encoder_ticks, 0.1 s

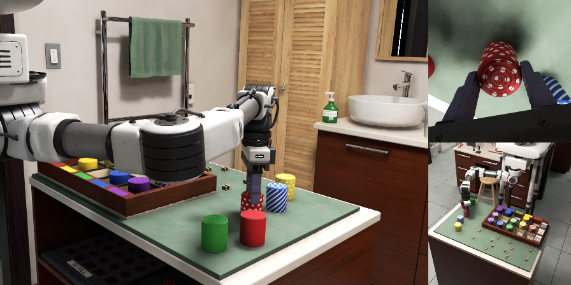R joints 78 91 -83 103 93 -97 65, 687 -227 72, 0 0 -100, 65 76 0, 48. Torso joints 621. Base. Camera -63 -834 405, 70 69 -22, 71 -71 3
2938,3085,1103,3218,3103,949,2790,48,621,0,0,2048

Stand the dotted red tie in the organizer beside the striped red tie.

2937,3086,1105,3218,3105,948,2790,45,621,0,0,2048
